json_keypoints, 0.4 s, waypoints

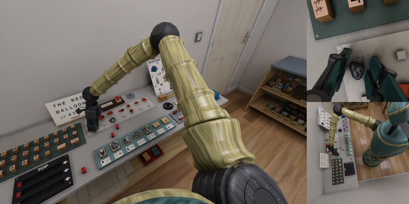R 771 -109 27, -2 24 -97, 81 -57 -16, 36. Base. Head -40 40. Camera 115 -55 683, 59 -49 -64, -64 -77 0
{"arm": {"points": [774.3, -138.5, 142.9, 748.6, -93.5, 31.1, 794.2, -125.4, 22.0]}, "base": [0.0, 0.0, 0.000], "head": [-0.696, 0.701]}

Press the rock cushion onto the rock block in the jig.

{"arm": {"points": [774.1, -138.6, 147.4, 754.3, -97.7, 34.4, 787.8, -121.1, 27.7]}}
